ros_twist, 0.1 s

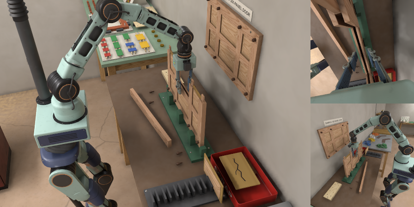R 573 86 1006, 0 -2 -100, 100 6 0, 38. Base. Camera 199 -1180 1953, 14 77 -62, 98 -21 -5

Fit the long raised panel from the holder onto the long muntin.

twist: {linear: {x: -0.030, y: -0.029, z: 0.147}, angular: {x: 0.00, y: 0.00, z: 0.00}}
gripper: {position: 0.024}
cmd_vel: {linear: {x: 0.000, y: 0.000}, angular: {z: 0.00}}
